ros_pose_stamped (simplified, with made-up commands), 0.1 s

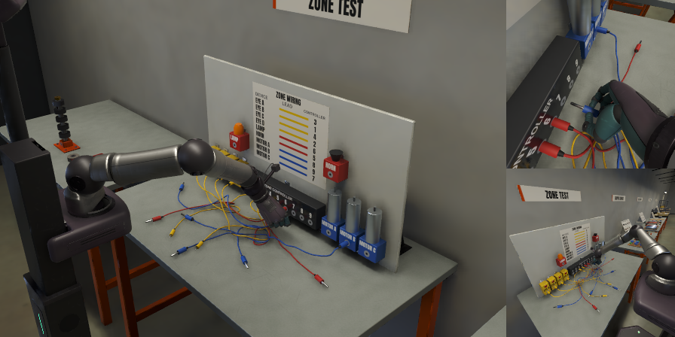R 656 -197 50, 47 28 -84, 1 -95 -31, 3, tips 18 33 107, 18 57 109, 7 45 62, -10 44 55, -22 43 50. Base. Camera -447 -1404 1077, 56 69 -45, 77 -64 -2
pose: {position: {x: 0.6556, y: -0.1975, z: 0.0501}, orientation: {x: -0.958, y: 0.034, z: -0.240, w: 0.154}}
gripper: {position: 0.0034}
thumb: {thumb_x: 0.0182, thumb_y: 0.0329, thumb_z: 0.1071}
index: {index_x: 0.0182, index_y: 0.0572, index_z: 0.1093}
middle: {middle_x: 0.0066, middle_y: 0.0454, middle_z: 0.0617}
ring: {ring_x: -0.0102, ring_y: 0.0436, ring_z: 0.0553}
little: {little_x: -0.0223, little_y: 0.0426, little_z: 0.0501}
base: {forward: 0.0000, left: 0.0000, turn_left: 0.000}

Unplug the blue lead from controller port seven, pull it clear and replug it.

pose: {position: {x: 0.6485, y: -0.1972, z: 0.0502}, orientation: {x: -0.958, y: 0.034, z: -0.240, w: 0.154}}
gripper: {position: 0.0000}
thumb: {thumb_x: 0.0177, thumb_y: 0.0431, thumb_z: 0.1011}
index: {index_x: 0.0212, index_y: 0.0442, index_z: 0.1013}
middle: {middle_x: 0.0066, middle_y: 0.0454, middle_z: 0.0616}
ring: {ring_x: -0.0103, ring_y: 0.0438, ring_z: 0.0545}
little: {little_x: -0.0220, little_y: 0.0426, little_z: 0.0500}
base: {forward: -0.0001, left: 0.0000, turn_left: 0.000}
